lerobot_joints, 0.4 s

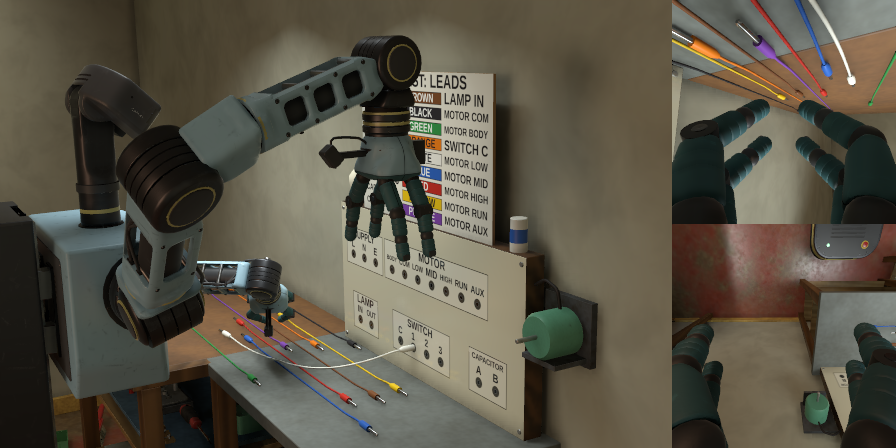R joints 18 136 4 93 -42 108 95, 320 -419 443, 0 0 -100, 0 100 0, 112, tips 19 -66 131, 19 66 131, -19 66 131, -19 -66 131. L joints 39 54 -54 113 8 -109 10, 501 396 101, 38 73 -56, -89 45 0, 23, tips 18 19 131, 19 -20 132, -19 -19 131, -19 19 131. Torso joints 684. Base. Camera -242 -1355 691, 45 87 -20, 88 -47 -3
{"right_j1.pos": 18.0, "right_j2.pos": 135.8, "right_j3.pos": 3.9, "right_j4.pos": 93.2, "right_j5.pos": -42.4, "right_j6.pos": 108.4, "right_j7.pos": 95.3, "right_grip.pos": 100, "right_thumb_x.pos": 18.6, "right_thumb_y.pos": -65.8, "right_thumb_z.pos": 131.2, "right_index_x.pos": 18.6, "right_index_y.pos": 65.7, "right_index_z.pos": 131.2, "right_middle_x.pos": -18.6, "right_middle_y.pos": 65.7, "right_middle_z.pos": 131.2, "right_ring_x.pos": -18.6, "right_ring_y.pos": -65.7, "right_ring_z.pos": 131.2, "left_j1.pos": 39.4, "left_j2.pos": 54.5, "left_j3.pos": -54.1, "left_j4.pos": 112.6, "left_j5.pos": 7.6, "left_j6.pos": -108.8, "left_j7.pos": 10.4, "left_grip.pos": 20, "left_thumb_x.pos": 18.4, "left_thumb_y.pos": 19.4, "left_thumb_z.pos": 130.8, "left_index_x.pos": 18.6, "left_index_y.pos": -19.6, "left_index_z.pos": 131.5, "left_middle_x.pos": -18.6, "left_middle_y.pos": -18.9, "left_middle_z.pos": 131.0, "left_ring_x.pos": -18.6, "left_ring_y.pos": 18.8, "left_ring_z.pos": 130.7, "t1.pos": 684.0, "forward.pos": 0.0, "left.pos": 0.0, "turn_left.pos": 0.0}

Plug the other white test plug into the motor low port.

{"right_j1.pos": 18.0, "right_j2.pos": 135.8, "right_j3.pos": 3.9, "right_j4.pos": 93.2, "right_j5.pos": -42.4, "right_j6.pos": 108.4, "right_j7.pos": 95.3, "right_grip.pos": 100, "right_thumb_x.pos": 18.6, "right_thumb_y.pos": -65.8, "right_thumb_z.pos": 131.2, "right_index_x.pos": 18.6, "right_index_y.pos": 65.7, "right_index_z.pos": 131.2, "right_middle_x.pos": -18.6, "right_middle_y.pos": 65.7, "right_middle_z.pos": 131.2, "right_ring_x.pos": -18.6, "right_ring_y.pos": -65.7, "right_ring_z.pos": 131.2, "left_j1.pos": 35.1, "left_j2.pos": 60.6, "left_j3.pos": -42.4, "left_j4.pos": 98.7, "left_j5.pos": 18.7, "left_j6.pos": -111.3, "left_j7.pos": 18.1, "left_grip.pos": 21, "left_thumb_x.pos": 18.4, "left_thumb_y.pos": 19.5, "left_thumb_z.pos": 130.4, "left_index_x.pos": 18.6, "left_index_y.pos": -19.6, "left_index_z.pos": 131.5, "left_middle_x.pos": -18.6, "left_middle_y.pos": -19.0, "left_middle_z.pos": 131.0, "left_ring_x.pos": -18.6, "left_ring_y.pos": 19.0, "left_ring_z.pos": 130.8, "t1.pos": 684.0, "forward.pos": -0.1, "left.pos": 0.0, "turn_left.pos": 0.0}
